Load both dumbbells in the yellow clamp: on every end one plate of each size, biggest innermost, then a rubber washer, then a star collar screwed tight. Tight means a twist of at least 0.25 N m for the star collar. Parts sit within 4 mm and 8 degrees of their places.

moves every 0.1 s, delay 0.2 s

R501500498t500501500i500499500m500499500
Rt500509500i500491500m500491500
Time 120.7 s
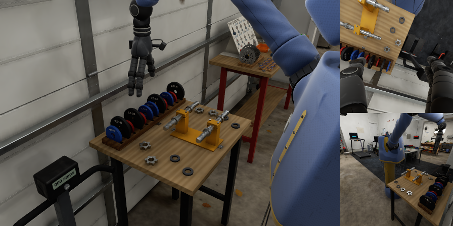C530 R474613504500600500472500404152t500408677i515590678m485590678e554522571

R500498498t500512500i500488500m500488500e516501513
R501498499t500511499i500489499m500489499e517499512
R501498498t500508499i500490499m500490499
Rt500507500i500489500m500489500
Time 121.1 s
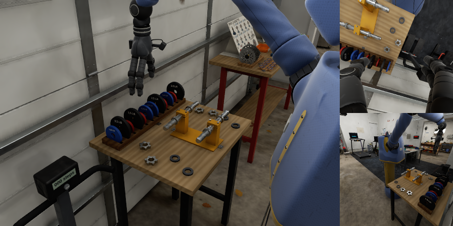C530 R474613504501600500472500404136t500420677i515578678m485578678e555519569

Rt500506500i500488500m500488500
Rt500506500i500488500m500488500
Rt500507500i500488500m500488500
Rt500508500i500488500m500488500
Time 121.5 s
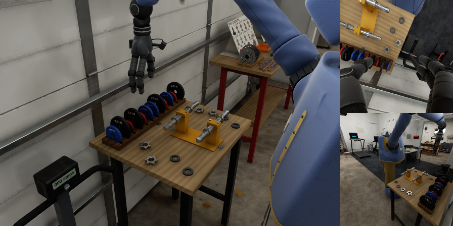C530 R474613504500600500472500404116t500427677i515566678m485566678e556519569

R501499497t500508500i500488500m500488500
Rt500509500i500488500m500488500
Rt500509500i500488500m500488500
Rt500510500i500488500m500488500
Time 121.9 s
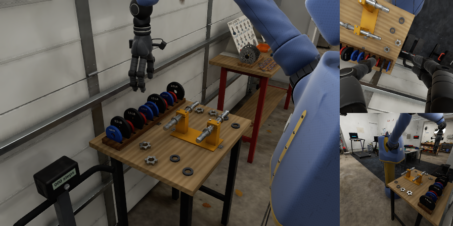C530 R474612504500600500472500404090t500438677i515550678m485550678e556519569

Rt500510500i500488500m500488500
Rt500510500i500488500m500488500
Rt500512500i500488500m500488500
R501501498t500512500i500489500m500489500
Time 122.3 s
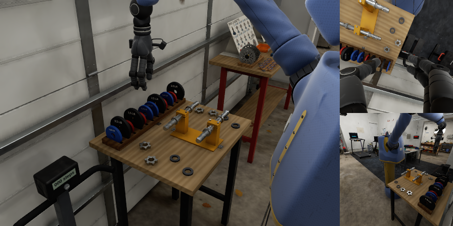C530 R474613504500600500472500404063t500450677i515536678m485536678e556519569

Rt500512500i500495500m500495500e511506518
Rt500512500i500496500m500496500e510504519
Rt500512500e509502520
Rt500502499i500496499m500496499e509502520
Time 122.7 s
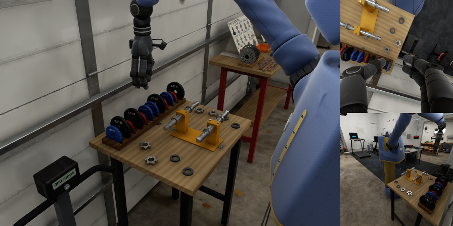C530 R474613504500600500472500404039t500465677i515526678m485526678e555518570

R500501499t500507497i500492498m500492498e508500521
Rt500502500i500499500m500499500e508499522
Rt500508499i500497499m500497499e507498522
Rt500500501i500504501m500504501e507498522
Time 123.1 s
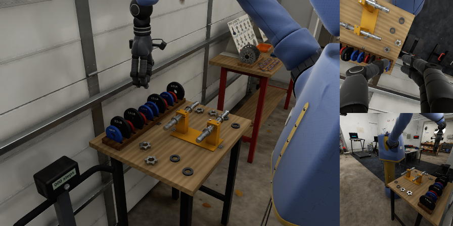C530 R474613504501600500472500404026t500473675i515521677m485521677e553515571

Rt500501500i500501500m500501500e507498522
Rt500499501i500503501m500503501e508497521
Re508497521
Re508498521
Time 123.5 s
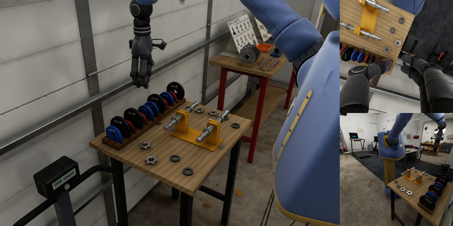C530 R474613504501600500472500404026t500474676i515523677m485523677e551512572

Re509500521
Re510501520
R500499498e511502519
Re512503519
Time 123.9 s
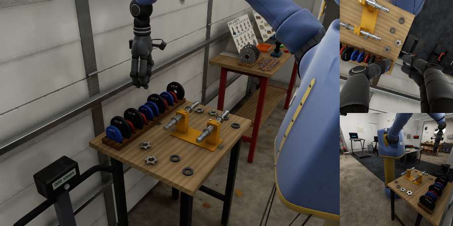C530 R474613504501600500472500404027t500474676i515524678m485524678e548507574

hold
hold
hold
hold
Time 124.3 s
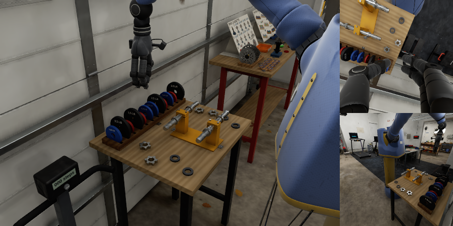C530 R474613504500600500472500404027t500474676i515524678m485524678e548506574

R501499498
hold
B500500498
B499502489
B497504474
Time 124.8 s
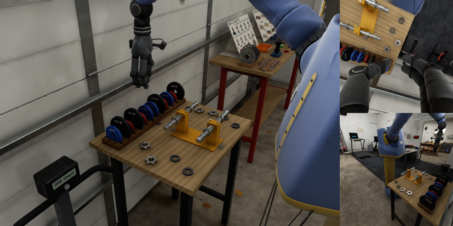C530 R474613504500600500472500404027t500474676i515524678m485524678e548506575

B495506459
B494508446
B494511435
B493512428
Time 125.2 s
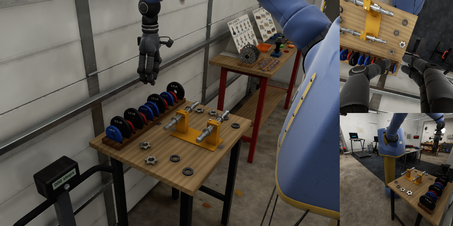C530 R485613517500600500461500408027t500474676i515524678m485524678e567505579

B492512425
B492511426
B493511429
B494510436
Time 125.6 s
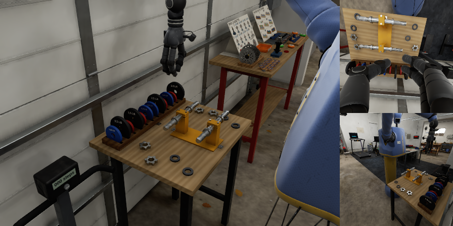C530 R507613536500600500445500416027t500474676i515524678m485524678e593506582

B495508447
B496506461
B497504476
hold
